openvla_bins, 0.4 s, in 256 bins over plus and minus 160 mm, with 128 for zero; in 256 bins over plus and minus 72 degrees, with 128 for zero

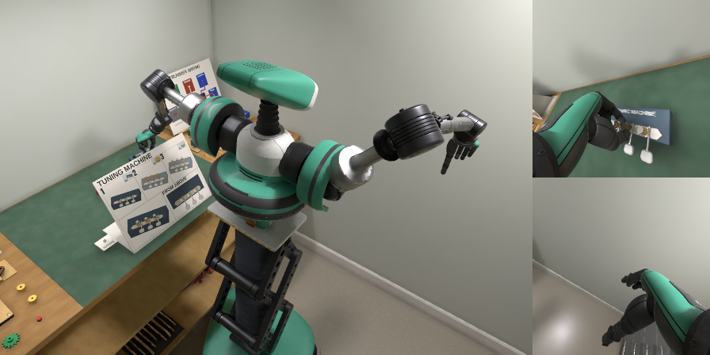R 589 -49 1185, -5 78 62, 60 -48 64, 96, tips 15 -12 123, 21 106 124, 4 106 125, -13 107 122, -28 104 102. L -573 -132 1777, -5 78 62, 100 5 3, 5, tips 15 -33 124, 16 -61 126, 6 -45 63, -10 -41 57, -22 -41 51. Base. Camera 1092, 5 -78 -62

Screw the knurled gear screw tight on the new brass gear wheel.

128 128 128 128 128 128 255 128 128 128 128 128 128 128 128 128 128 128 128 128 128 128 129 127 129 132 79 90 21 128 128 128 128 127 127 128 128 132 128 129 133 128 129 131 128 128 128
